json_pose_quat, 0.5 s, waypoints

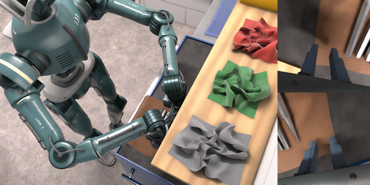R 566 -123 426, 20 -2 -98, 98 0 20, 22. L 564 25 430, 21 0 -98, -98 1 -21, 23. Base. Camera 736 -403 1417, -34 39 -86, 86 49 -12
{"right": {"position": [0.566, -0.123, 0.426], "rotation": [0.077, 0.704, 0.703, 0.066], "gripper": 0.022}, "left": {"position": [0.564, 0.025, 0.430], "rotation": [0.076, -0.700, 0.706, -0.072], "gripper": 0.023}, "base": [0.000, 0.000, 0.000]}

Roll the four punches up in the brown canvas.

{"right": {"position": [0.580, -0.126, 0.400], "rotation": [0.002, 0.705, 0.709, -0.003]}, "left": {"position": [0.575, 0.030, 0.403], "rotation": [0.002, -0.707, 0.707, -0.002]}}
